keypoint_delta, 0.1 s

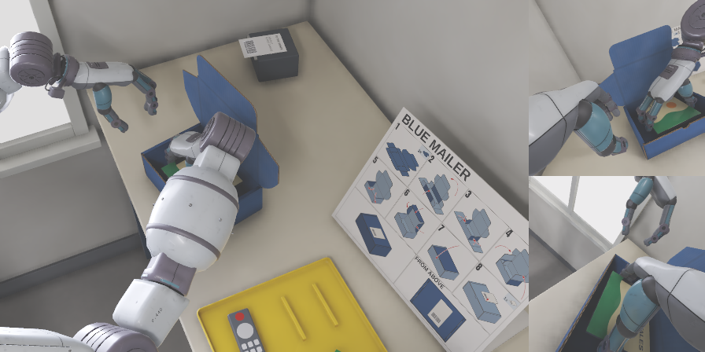R -159 1082 871, -1 100 0, -61 -1 80, 119, tips 21 -21 147, 30 137 149, 6 137 151. L -286 986 978, 31 95 -10, -80 20 -56, 51, tips 22 -22 154, 30 -93 155, 6 -93 155. Base. Camera 1141, 0 77 63, 100 0 0

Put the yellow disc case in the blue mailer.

R500528500500500500500500500t499506501i499489504m500494501 L500500500496500497503498502t500500500i500500500m500500500 B500500500
